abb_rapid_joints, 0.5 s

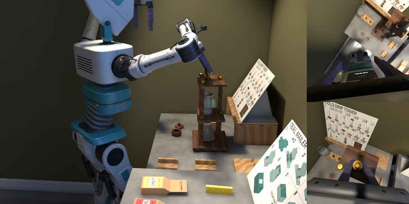R joints 137 64 -111 119 88 -95 -102, 460 -345 1149, 44 -24 -86, -47 -88 0, 38. L joints 156 5 -103 67 -26 110 -115, 303 3 1350, 0 0 -100, 0 -100 0, 128. Torso joints 381. Base. Camera -721 -1444 1555, 56 75 -34, 79 -61 -3
T_ROB_R: MoveAbsJ [137.2,63.9,-110.7,119.3,88.2,-94.8,-101.6], vmax, fine, tool0;
T_ROB_R: g_MoveTo 37.5;
T_ROB_L: MoveAbsJ [156.1,5.2,-103.5,66.5,-26.3,110.4,-114.5], vmax, fine, tool0;
T_ROB_L: g_MoveTo 128.0;
Set_torso [380.8];
Set_base [0.0,0.0,0.0];

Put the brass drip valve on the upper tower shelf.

T_ROB_R: MoveAbsJ [135.9,64.7,-111.1,120.9,86.8,-93.9,-100.6], vmax, fine, tool0;
T_ROB_R: g_MoveTo 28.8;
T_ROB_L: MoveAbsJ [156.1,5.3,-103.4,66.6,-26.2,110.4,-114.5], vmax, fine, tool0;
Set_base [-0.2,-0.1,0.0];
